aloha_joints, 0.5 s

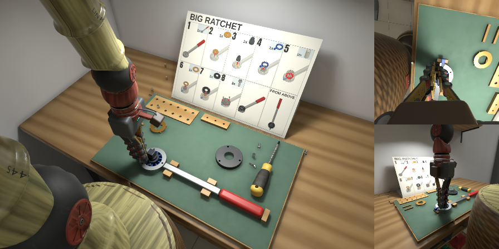R joints -20 -8 44 127 -1 18 -78, 310 100 64, -1 -1 -100, 99 16 -1, 6. Torso joints 265. Camera 18 -244 654, 56 35 -75, 47 -88 -6
[-0.348, -0.142, 0.769, 2.209, -0.016, 0.313, -1.364, 0.05, 0.265]

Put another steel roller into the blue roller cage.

[-0.349, -0.157, 0.758, 2.219, -0.008, 0.327, -1.370, 0.00, 0.264]
